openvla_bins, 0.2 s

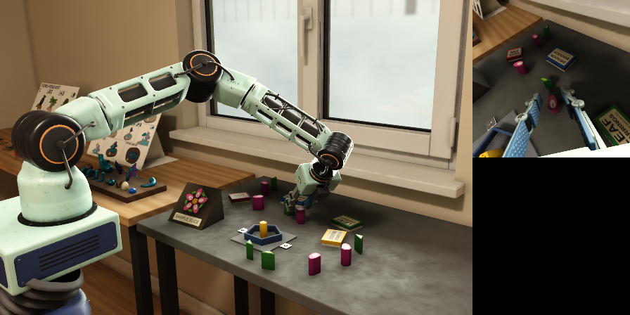R 176 128 1350, -18 51 84, 96 -11 27, 44. Base. Camera 1343, -4 -96 -27

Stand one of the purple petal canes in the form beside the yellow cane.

128 128 128 128 128 128 7 128 128 128
